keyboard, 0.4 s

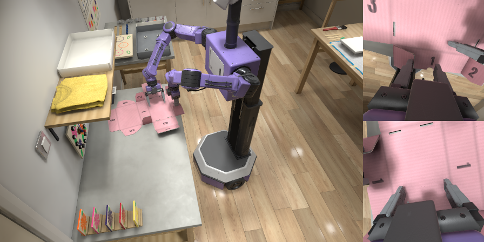R -234 1130 1196, 13 91 -40, -95 0 -31, 94. L -106 1094 1162, -2 100 8, -31 -8 95, 52. Base. Camera 1150, -4 74 67, 100 6 0

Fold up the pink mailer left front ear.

L> a2 f1 w3
